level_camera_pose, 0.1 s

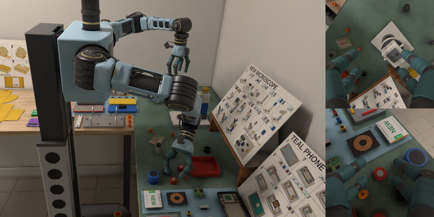R 95 686 807, -27 70 -66, -92 0 38, 43, tips 19 -30 131, 19 30 131, -19 30 131, -19 -30 131. L 107 440 1272, 1 100 0, 61 0 79, 68, tips 19 43 131, 19 -42 131, -19 -42 131, -19 42 131. Base. Camera 1530, 3 46 89, 100 -7 0
R524672452473570434408500538043t500500500i500500500m500500500r500500500 L527610568501600500561500579068t500500500i500500500m500500500r500500500 B500500500

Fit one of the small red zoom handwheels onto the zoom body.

R523675449473570434407500538044 L527610568501600500561500579069i500499500m500499500r500501500
